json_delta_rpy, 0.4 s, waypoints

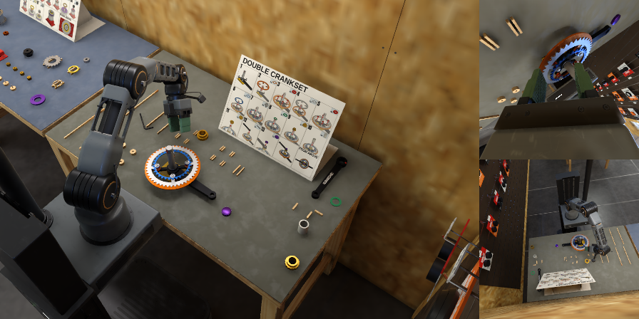R 486 77 110, -47 -44 -77, 0 -87 50, 50. Base. Camera -278 -723 1273, 51 36 -78, 58 -82 0

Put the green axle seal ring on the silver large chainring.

{"arm": {"position": {"x": 15.4, "y": -89.3, "z": -3.8}, "rotation": {"roll": 5.6, "pitch": 3.2, "yaw": -30.9}}, "base": {"forward": -0.2, "left": 0.0, "turn_left": 0.0}}
